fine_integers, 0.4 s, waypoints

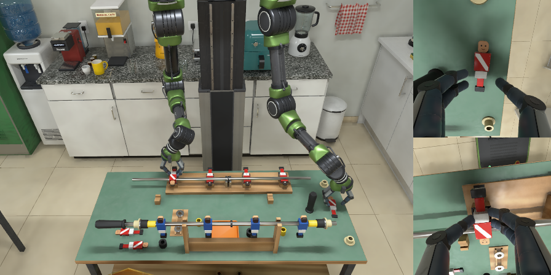R 311 -238 926, 4 2 -100, 1 100 2, 22, tips 0 -20 145, 12 18 146, -12 21 146. L 471 490 898, 0 0 -100, 10 99 0, 47, tips 0 33 146, 12 -32 146, -12 -31 147. Base. Camera 1413 -15 2022, -78 -4 -62, -2 100 -3
31085,-23800,92553,155,31063,266,2241,0,-2020,14482,1151,1771,14593,-1152,2092,14649,47131,48992,89756,-1650,-31361,-5,4713,0,3251,14550,1151,-3213,14634,-1152,-3132,14687,0,0,0

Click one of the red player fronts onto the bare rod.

31051,-23759,92929,159,31078,267,746,0,-523,13982,1151,662,14290,-1152,781,14238,47183,48956,89757,-1651,-31359,-5,4701,0,3267,14558,1152,-3239,14713,-1152,-3139,14681,0,4,-3
